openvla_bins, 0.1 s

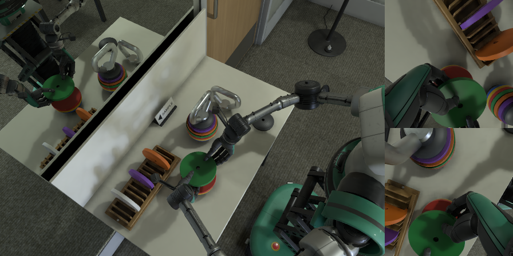R 58 115 1187, -66 70 27, 37 0 93, 12, tips 15 35 123, 22 63 125, 5 61 124, -12 59 122, -28 61 109. L -4 184 1153, 41 -48 78, 32 -72 -61, 16, tips 21 -31 124, 22 -63 125, 4 -61 124, -12 -58 121, -27 -61 108. Base. Camera 1240, -4 -49 -87

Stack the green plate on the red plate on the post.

128 128 129 128 128 128 1 128 128 128 128 128 128 128 128 128 128 128 128 128 128 128 128 129 129 128 128 128 1 128 128 128 128 128 128 128 128 128 128 128 128 128 128 128 128 128 128
